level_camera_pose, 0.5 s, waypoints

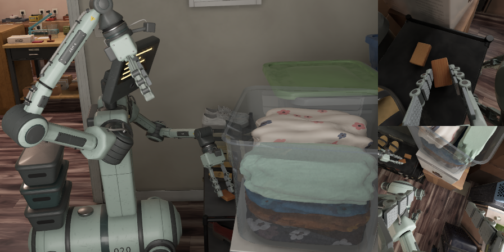R -114 315 1092, 40 91 5, 13 0 -99, 116. L 107 863 1552, 31 82 -48, -84 0 -54, 40. Camera 898, -1 35 94, 100 4 0
R472579523540591505513500401116 L527716638531582452416500446040

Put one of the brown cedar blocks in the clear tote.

L525669641531582452416500445026
